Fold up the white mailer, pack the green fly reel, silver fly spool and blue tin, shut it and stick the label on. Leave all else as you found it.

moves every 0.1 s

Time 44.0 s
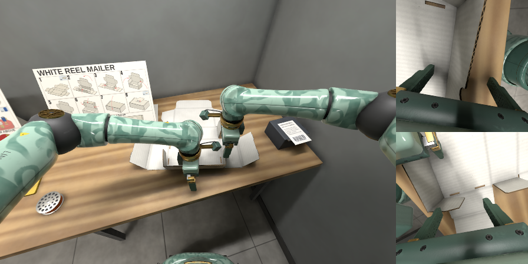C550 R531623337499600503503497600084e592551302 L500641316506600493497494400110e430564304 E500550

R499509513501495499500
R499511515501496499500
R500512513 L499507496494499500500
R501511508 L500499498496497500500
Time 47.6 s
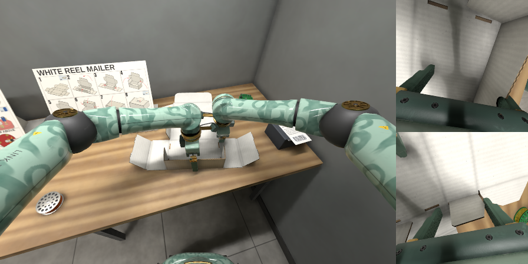C550 R531634365507592540498461592086e580559304 L501641334506600492503492400109e438564304 E500550

R500496490511499503500
R500495489505498503500
R500493487494498503500
R500491485484499503500e504486502
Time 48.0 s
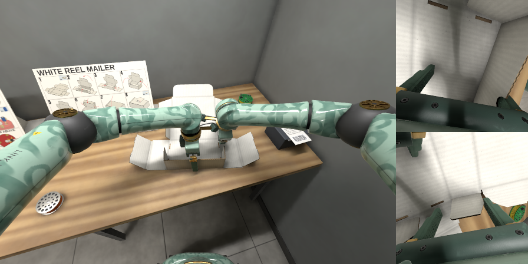C550 R531630360503591542498458591087e587558303 L501641334506600492503492400109e438564304 E500550

R500491483479499503500
R501492483478499502500
R501493483479499501500
R501494483479499500500
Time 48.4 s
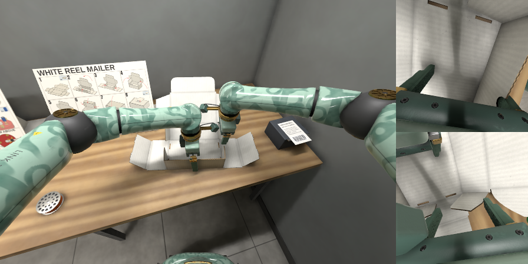C550 R531625354500599516498484599086e587552304 L501641334506600493503492400109e438564305 E500550

R500496480479499499500
R500498478480500499500
R501504478487500500500
R501509480
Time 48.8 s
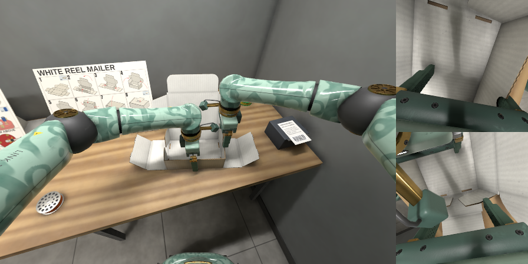C550 R531623347500600498498502600085e585550305 L501641334506600493503492400109e438564305 E500550

R501513483498499500500
R499514487500500500500
R498514493501500500500
R498512497501499500500 L500508499
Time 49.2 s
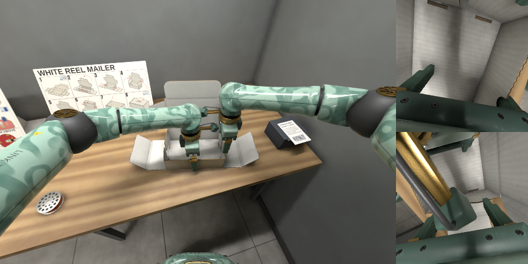C549 R530624343499600503498497600084e588551304 L501641334506600493503492400109e438564305 E500550

L500500499498501499500
L500487498500501499500
L500466498500500499500
L498449498e488466507
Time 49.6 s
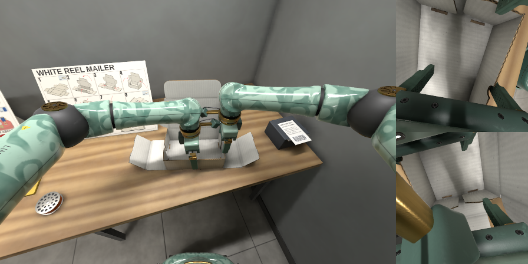C550 R530624342499600503497497600084e589551303 L500632333507600494503494400110e435560305 E500550

L491446500499495501500
L482449501500488502500
L466461504500478503500
R500511499499500499500 L451472506501470504500
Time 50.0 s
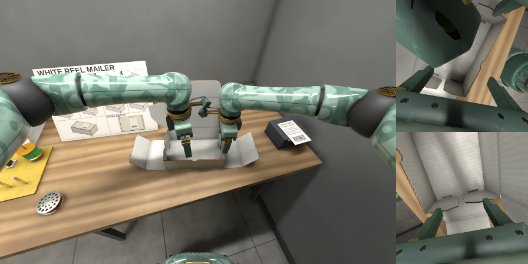C550 R530624342499600503497497600084e588551303 L493614333506600496520495402110e425546306 E500550

L444480507502465504500
L443484507503464504500
L443492508506465502500
L444501509511466501500
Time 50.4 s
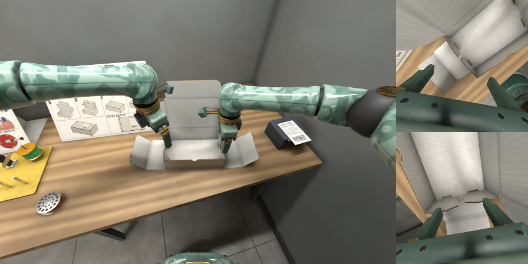C550 R530624342500600503497497600083e588551303 L467608337502600507569504428110e407537300 E500550

L445511510515468500500
L446517510518469499500
L447520509519470498500
L447520509520470498500
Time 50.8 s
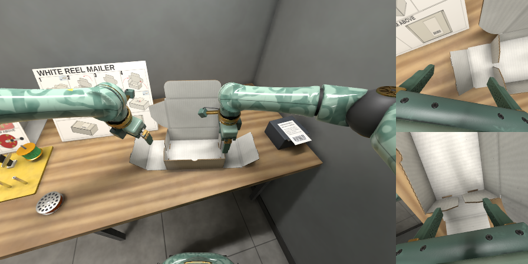C550 R530624342500600503497497600084e588551303 L445614340495595532593516468110e391540288 E500550

L447520509520471499500
L450518509518473499500
L468511506512483499500
L487504503505493500500
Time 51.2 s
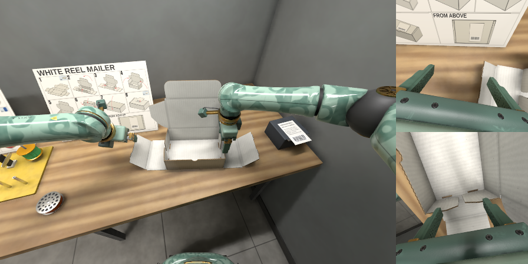C550 R530624342500600503497497600084e588551303 L429620343484586548599517501110e382546279 E500550

hold
hold
hold
hold
L501501501
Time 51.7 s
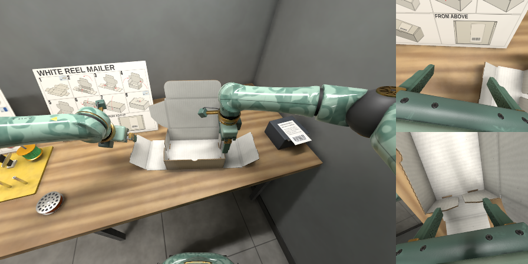C550 R530624342500600503497497600084e588551303 L428620343483586548598518502110e382546278 E500550

L501501502
L500501502
hold
L500501501
hold
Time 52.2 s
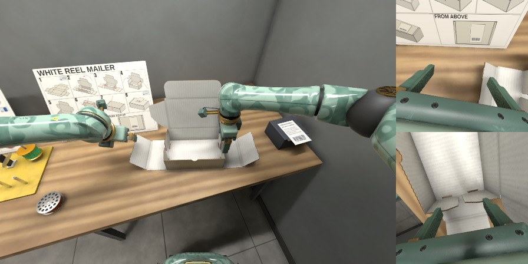C550 R530624342500600503497497600084e588551303 L428620343483586548598518502110e383546279 E500550

R501511498499501500495 L500501501500500500460
L499502501500500500460
L498511501500500500460
L497526501500500500481e504508504
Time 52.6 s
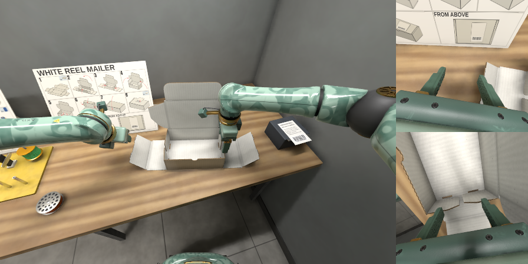C550 R530625342500600503497497600078e589551303 L428622343483586548598518502067e383547279 E500550

R500509499 L498534500
L501533500
L513523501500500498500
L532512501500500494500
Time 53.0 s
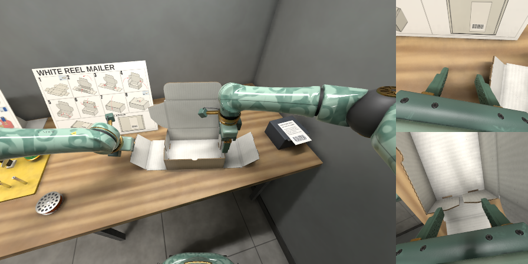C550 R530624342500600503497497600078e589551303 L429635343484586548599517503056e386552281 E500550

L547497502500500491500
L554482501500500490500e517497518
L548470502500500490500e511489514
L534466501500500489500e503486506
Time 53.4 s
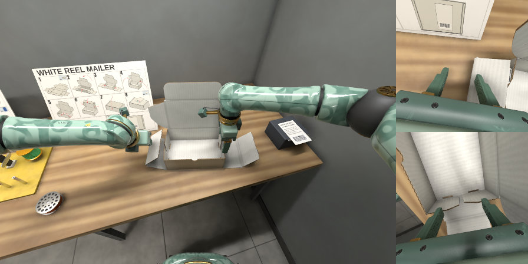C550 R530624342500600502497498600078e588551303 L450627344497587549600502503055e392552288 E500550

R501510499499500500500 L526471501500501489500
L525482501500501490500
L527492502500500492500
L528497502500500494500
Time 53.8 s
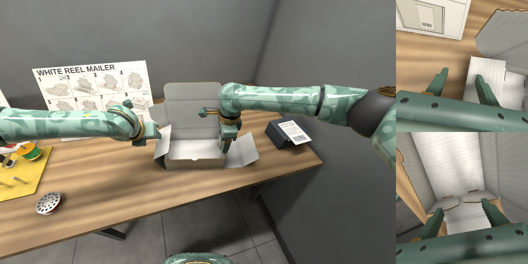C550 R530624342499600502497497600078e589551303 L461620344509587549599489503056e393549289 E500550

L528500501500500496500
L528501501
L525504501500500500500
L520507501500500503500
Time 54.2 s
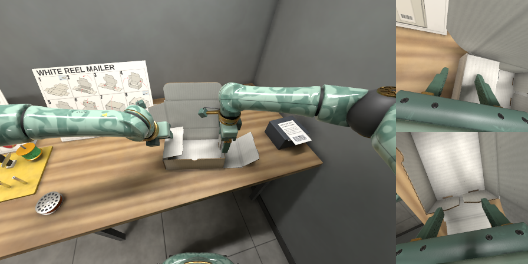C550 R530624342499600503497497600078e589551303 L471620344510587549599487503056e400551294 E500550

L514507501
L507504501500500502500
hold
hold
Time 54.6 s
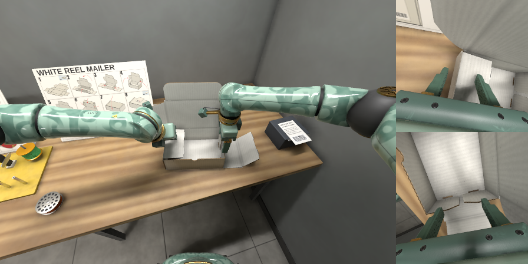C550 R530624342499600503497497600078e589551303 L474622344508587549599490503056e404553297 E500550

L501509501500501504500
L502518501499501507500e516504508
L500524501499500508500
L498525501500500506500
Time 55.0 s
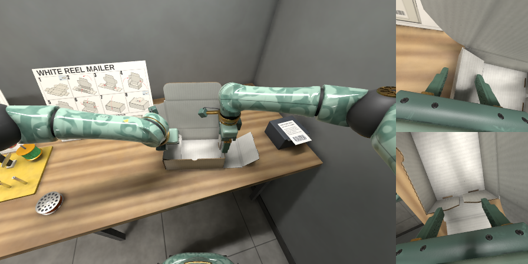C550 R530624342499600503497497600078e588551303 L474628345501587549600498502057e409554299 E500550

L496527500500500503500
L494526500
L496517500
hold
